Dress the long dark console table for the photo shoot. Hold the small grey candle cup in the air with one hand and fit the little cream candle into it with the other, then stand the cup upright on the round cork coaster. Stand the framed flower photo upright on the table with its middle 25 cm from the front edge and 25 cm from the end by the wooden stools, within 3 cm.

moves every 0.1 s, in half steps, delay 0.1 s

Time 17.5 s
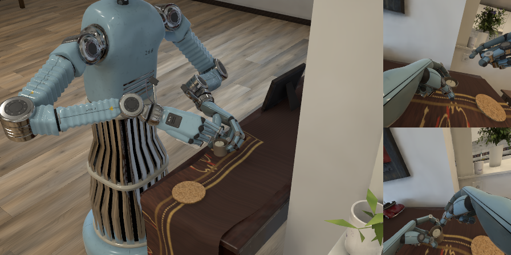C532 R508678529548563561579498439013t517563627i516616628m507569581r491563572l480561562e384653508 L517703543466563431413506548044t517441628i526379628m507381628r491435558l479438551e519698666

R442482438499524503500 L450508436500506500500
R451484450501520502500 L450508436500506500500
R458488458501516502500 L450510436500506500500e475512433
R468490467501512502500 L451508437500506500500e477508434
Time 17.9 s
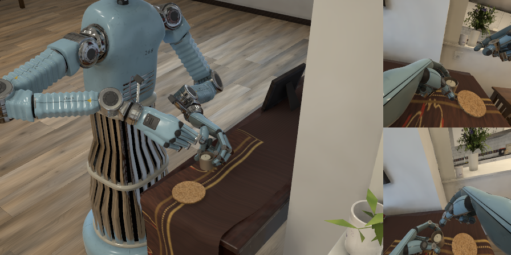C532 R496674516557564552568499427013t517562627i516616628m507569582r491563572l480561562e370642513 L505705529463563432415506552044t517441628i526379628m507381628r491435558l479438551e513702650

R481492477501510502500t499500500 L453508439500506500500e477504438
R489496489 L459508447e478502446
L467508457500504500500
L478516470
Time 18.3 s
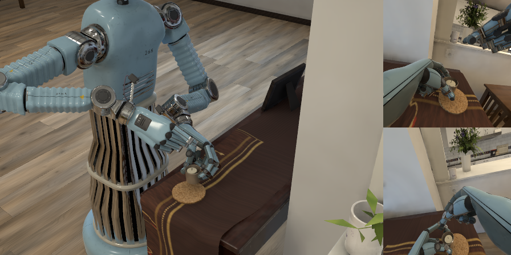C532 R492673511559564549564500423013t517563627i516616628m507569582r491563572l480561562e366637515 L495707516461563433416506555044t517441628i526379628m507381628r491435558l479438551e508704636

L487522483
R501500502 L493524494
L497522499
L500512500
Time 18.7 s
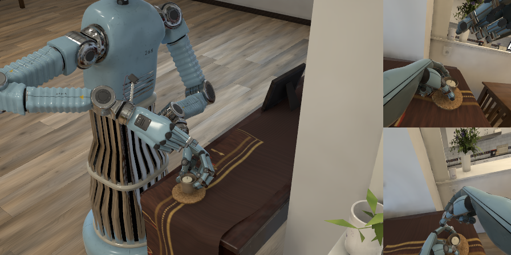C532 R493673511559564549564500423013t517563627i516616628m507569582r491563572l480561562e366637515 L493712512460564434417506556044t517441628i526379628m507381628r491435558l479438551e505704633

L501504502
hold
hold
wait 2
Le479510506
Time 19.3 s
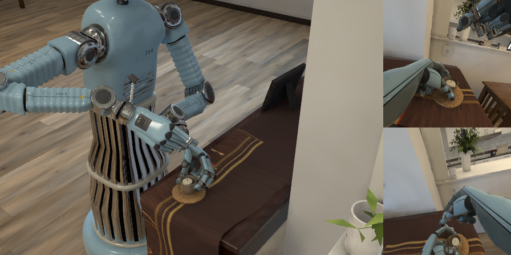C532 R493673511559564549564500423013t517563627i516616628m507569582r491563572l480561562e366637515 L493713512460563434417506556044t517441628i526379628m507381628r491435558l479438551e504705634

Le451520512
L500498500498500501500e437524513
L500500500t500497500i500504499m500503499e440520510
L501500502t500499500i500501500m500501500e470508505
